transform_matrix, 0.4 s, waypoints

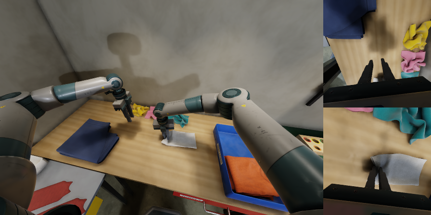R 580 53 17, 1 -16 -99, 5 -99 16, 11. L 587 295 167, 0 -14 -99, 100 0 0, 30. Base. Camera 139 17 678, 75 12 -65, 16 -99 0
right matrix: 0.999 0.046 0.011 0.580 0.048 -0.985 -0.163 0.053 0.003 0.164 -0.987 0.017; gripper: 0.011
left matrix: 0.000 1.000 -0.002 0.587 0.990 0.000 -0.141 0.295 -0.141 -0.002 -0.990 0.167; gripper: 0.030
base: 0.000 0.000 0.000

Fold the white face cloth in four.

right matrix: 0.999 0.054 0.000 0.580 0.053 -0.994 -0.093 0.037 -0.005 0.093 -0.996 0.050; gripper: 0.005
left matrix: 0.000 1.000 -0.002 0.588 0.990 0.000 -0.140 0.295 -0.140 -0.002 -0.990 0.167
